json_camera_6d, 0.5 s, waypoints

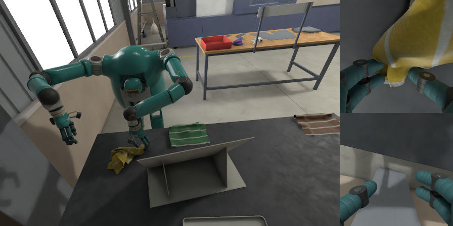R -476 120 823, 10 81 59, 33 53 -78, 50, tips 0 -34 145, 12 33 146, -12 33 146. L -160 188 935, 10 79 61, -94 -13 32, 30, tips 0 24 145, 12 -24 146, -12 -22 146. Base. Camera 720, -9 -79 -61
{"right": {"position": [-0.476, 0.120, 0.823], "rotation": [0.940, -0.266, 0.212, 0.326, 0.530, -0.783], "gripper": 0.050, "thumb": [0.000, -0.034, 0.145], "index": [0.012, 0.033, 0.146], "middle": [-0.012, 0.033, 0.146]}, "left": {"position": [-0.160, 0.188, 0.935], "rotation": [-0.331, 0.606, -0.723, -0.938, -0.127, 0.323], "gripper": 0.030, "thumb": [0.000, 0.024, 0.145], "index": [0.012, -0.024, 0.146], "middle": [-0.012, -0.022, 0.146]}, "base": [0.000, 0.000, 0.000]}

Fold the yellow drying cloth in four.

{"right": {"position": [-0.476, 0.121, 0.823], "rotation": [0.940, -0.266, 0.212, 0.326, 0.530, -0.783], "gripper": 0.050, "thumb": [0.000, -0.034, 0.145], "index": [0.012, 0.033, 0.146], "middle": [-0.012, 0.033, 0.146]}, "left": {"position": [-0.159, 0.190, 0.936], "rotation": [-0.330, 0.608, -0.722, -0.938, -0.123, 0.325], "gripper": 0.014, "thumb": [0.000, 0.015, 0.146], "index": [0.012, -0.017, 0.146], "middle": [-0.012, -0.013, 0.146]}, "base": [0.000, 0.000, 0.000]}
